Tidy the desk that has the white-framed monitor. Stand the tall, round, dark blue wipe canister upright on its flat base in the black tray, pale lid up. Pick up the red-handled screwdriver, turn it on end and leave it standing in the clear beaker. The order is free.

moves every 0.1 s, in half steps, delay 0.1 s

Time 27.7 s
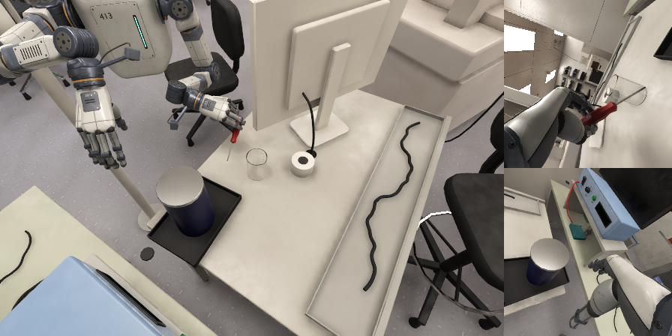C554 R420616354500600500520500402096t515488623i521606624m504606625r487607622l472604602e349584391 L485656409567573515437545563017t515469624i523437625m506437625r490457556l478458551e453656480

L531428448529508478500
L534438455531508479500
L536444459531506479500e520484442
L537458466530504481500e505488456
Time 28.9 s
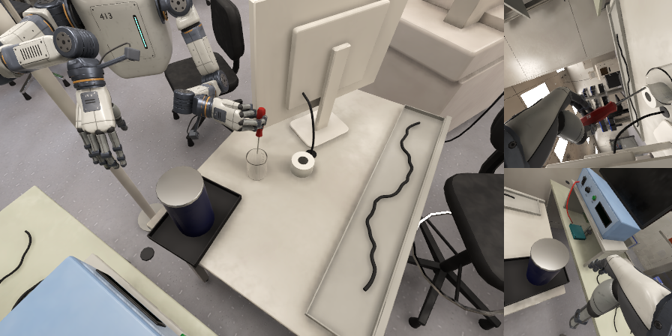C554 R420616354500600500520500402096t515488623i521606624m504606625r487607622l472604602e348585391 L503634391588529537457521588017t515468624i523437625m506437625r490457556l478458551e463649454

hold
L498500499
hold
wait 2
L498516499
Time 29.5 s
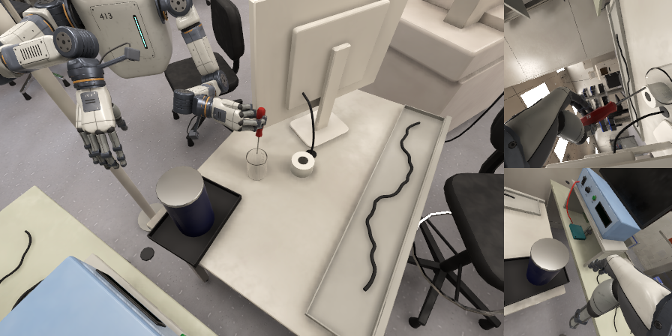C554 R420616354500600500520500402096t515488623i521606624m504606625r487607622l472604602e349585391 L502634391588529537456521587017t515468624i523437625m506437625r490457556l478458551e463650454

L497534498501500498500
L495556497
L495574497499500497500
L498578496
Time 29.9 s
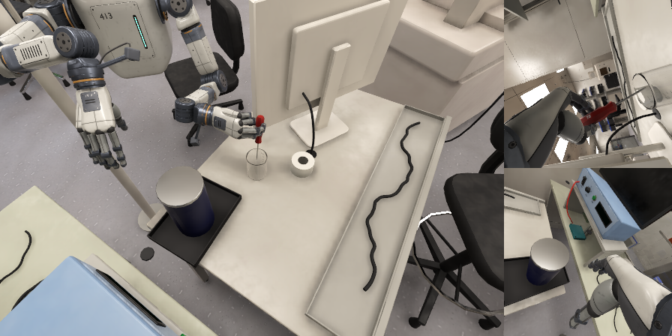C554 R420616354500600500520500402096t515488623i521606624m504606625r487607622l472604602e349585391 L502643391588528537456521588017t515468624i523437625m506437625r490457556l478458551e462651456

L498574496t503467485
L498560496
L499546497
L499530497
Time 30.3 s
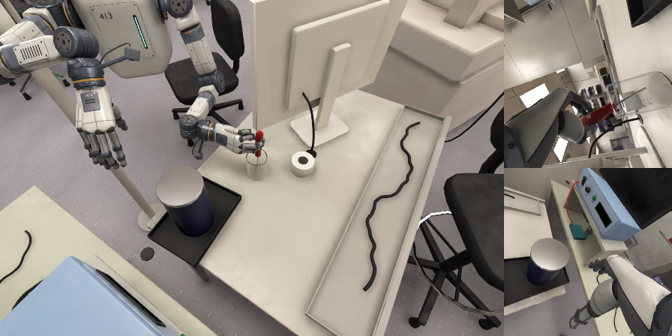C554 R420616354500600500520500402096t515488623i521606624m504606625r487607622l472604602e349585391 L501658390589528537457522587017t515469624i523437625m506437625r490457556l478458551e459652459

L500520500
L500508500
L500502500
hold
hold
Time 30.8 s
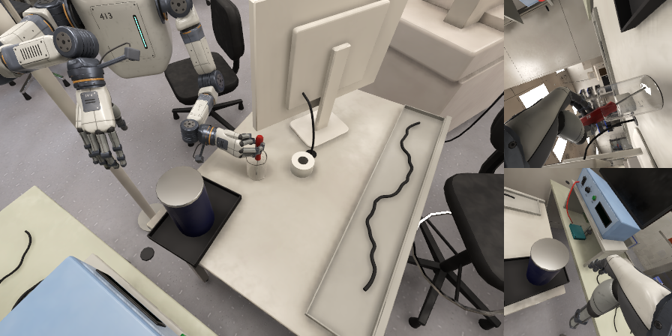C554 R420616354500600500520500402096t515488623i521606624m504606625r487607622l472604602e348585391 L501662390589528537457522587017t515468624i523437625m505437625r490457556l478458551e459653460

hold
hold
Lt501482494i499510497m500509496
Lt500499500i500501500m500501500
Lt500502500i500498500m500498500
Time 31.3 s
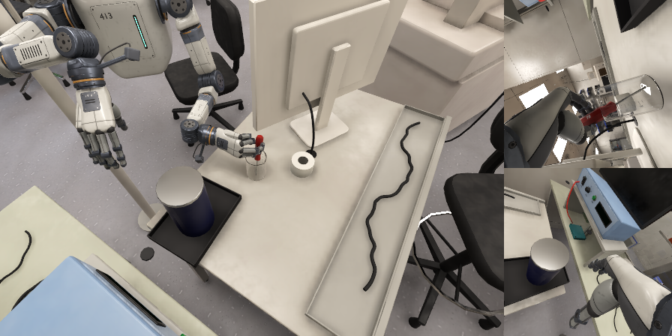C554 R420616354500600500520500402096t515488623i521606624m504606625r487607622l472604602e348585391 L501662390589528537457522587018t515469624i523437625m506436625r490457556l478458551e459653460

Lt500503500i500496500m500496500
Lt500508500i500491500m500492500r500501502l500501501
Lt500508500m500492500r500504504l501503503
Lt500505500i500497500m500496500r500501505l500501504
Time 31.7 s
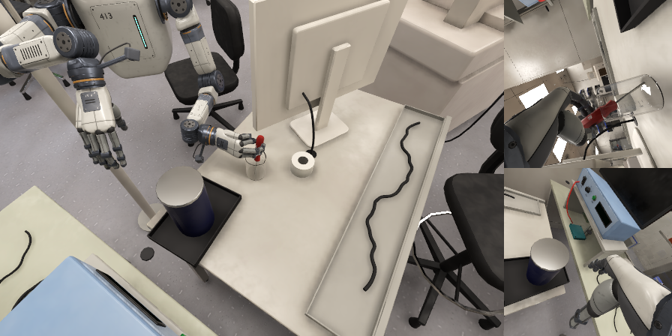C554 R420616354500600500520500402096t515488623i521606624m504606625r487607622l472604602e348585391 L501662390589528537457522588030t515475624i524430625m506430625r490458557l478459551e459653460

Lm501500500r500501503l501501503
L493496496t501508500i500492500m501492500r500499505l501501506
L480490491
L469482486502500501500m500493500
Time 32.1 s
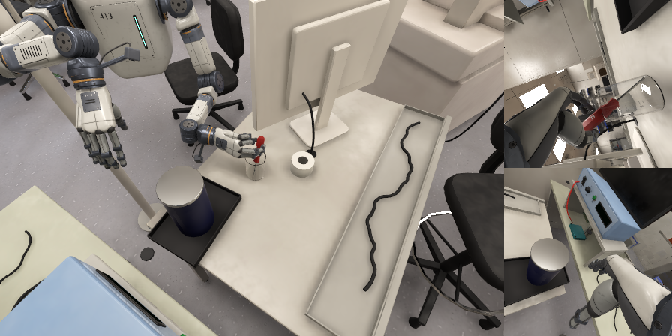C554 R420616354500600500520500402096t515488623i521606624m504606625r487607622l472604602e348585391 L500661389589528537457522588043t515482624i524424625m506424625r490459563l479461557e458653459

L459472483t500503500r500500502
L454460480
L449446477r500501501
L447438476r500501501
